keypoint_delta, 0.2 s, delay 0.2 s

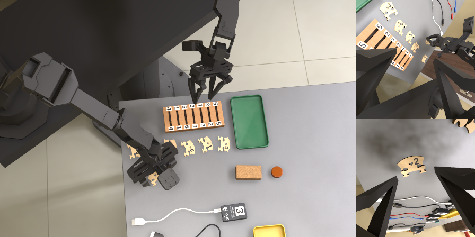R -43 1661 421, 17 96 -22, 80 -1 59, 66. L 81 1532 619, -27 74 -62, -66 -61 -44, 66. Camera 1688, 1 94 34, 100 -1 0

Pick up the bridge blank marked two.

R498513497500499500500500500 L500500500500500500500500500
